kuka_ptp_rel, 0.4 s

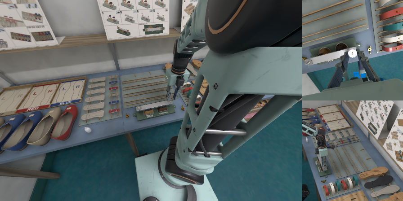R joints -59 2 -77 125 2 55 -20, 356 -104 103, 0 0 -100, 0 -100 0, 31. Torso joints 207. Base. Camera -6 115 553, 62 -16 -77, -25 -97 0

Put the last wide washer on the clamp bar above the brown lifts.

PTP_REL {A1 0.00, A2 -0.46, A3 0.01, A4 0.37, A5 -0.47, A6 -0.29, A7 0.26}
GRIP(21.1)
